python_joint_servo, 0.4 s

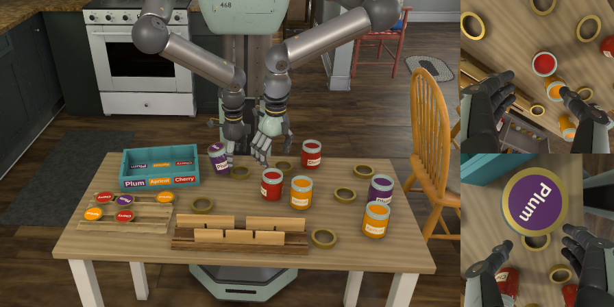R joints 78 4 -128 109 -55 -22 21, 296 -20 877, -3 0 -100, -99 17 3, 83, tips 0 -51 145, 23 50 147, 0 50 147, -23 50 147. L joints 87 27 -112 107 -69 -9 117, 449 112 985, -1 0 -100, -61 79 0, 75, tips 0 47 145, 23 -46 147, 0 -46 147, -23 -45 147. Torso joints 913. Base. Camera 1536 79 1703, -83 -8 -55, -8 100 -2
right.servo_j([1.370, 0.078, -2.235, 1.906, -0.964, -0.377, 0.366])
right.gripper.move(0.083)
right.move_thumb(0.000, -0.051, 0.145)
right.move_index(0.023, 0.050, 0.147)
right.move_middle(0.000, 0.050, 0.147)
right.move_ring(-0.023, 0.050, 0.147)
left.servo_j([1.526, 0.466, -1.946, 1.867, -1.205, -0.150, 2.039])
left.gripper.move(0.075)
left.move_thumb(0.000, 0.047, 0.145)
left.move_index(0.023, -0.046, 0.147)
left.move_middle(0.000, -0.046, 0.147)
left.move_ring(-0.023, -0.045, 0.147)
torso.move(0.913)
base.move(0.000, 0.000, 0.000)

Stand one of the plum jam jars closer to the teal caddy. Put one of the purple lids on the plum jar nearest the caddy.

right.servo_j([1.350, 0.065, -2.247, 1.868, -0.949, -0.376, 0.320])
right.gripper.move(0.084)
right.move_middle(0.000, 0.050, 0.146)
left.servo_j([1.525, 0.466, -1.947, 1.868, -1.204, -0.151, 2.040])
left.move_middle(0.000, -0.046, 0.146)
left.move_ring(-0.023, -0.046, 0.146)
